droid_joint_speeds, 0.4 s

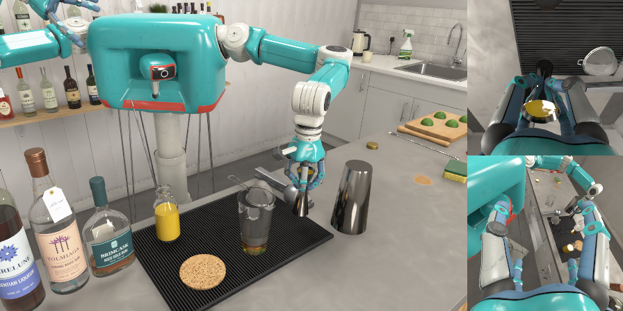R joints 72 45 -20 110 125 -82 96, 325 -67 480, -28 81 -52, 92 7 -38, 126, tips 0 -73 123, 72 0 123, 0 72 123, -72 0 123. L joints 42 77 -42 90 -96 87 -71, 448 497 135, 1 0 -100, 1 -100 0, 12, tips 0 8 123, 13 0 123, 0 -17 123, -12 0 123. Torso joints 672. Camera 1187 454 577, -88 -15 -45, -17 99 0

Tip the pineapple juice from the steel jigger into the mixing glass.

[0.00, 0.00, 0.00, 0.00, 0.00, 0.00, 0.00, 0.00, 0.000, 0.000, 0.000, 0.000, 0.000, 0.000, 0.000, 0.000, 0.000, 0.000, 0.000, 0.000, 0.02, 0.03, 0.02, 0.03, 0.03, 0.03, 0.01, 1.00, 0.000, 0.000, 0.000, 0.000, 0.000, 0.000, 0.000, 0.000, -0.002, 0.000, 0.000, 0.000, 0.000]
